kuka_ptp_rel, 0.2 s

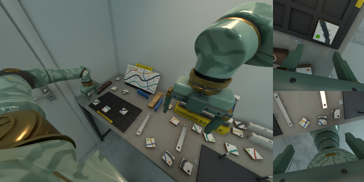R joints 124 9 -93 104 -95 103 -120, 347 24 308, 0 0 -100, 0 -100 0, 110. L joints 95 87 -111 78 -112 82 -117, 357 641 61, -1 5 -100, -99 -11 0, 64. Torso joints 360. Base. Head 36 39. Camera 127 50 548, 63 45 -63, 58 -81 0

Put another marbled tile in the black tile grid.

R: PTP_REL {A1 0.11, A2 0.06, A3 0.09, A4 0.10, A5 0.05, A6 0.06, A7 0.05}
L: PTP_REL {A1 6.52, A2 -3.87, A3 -8.73, A4 -9.75, A5 1.73, A6 -1.10, A7 2.35}
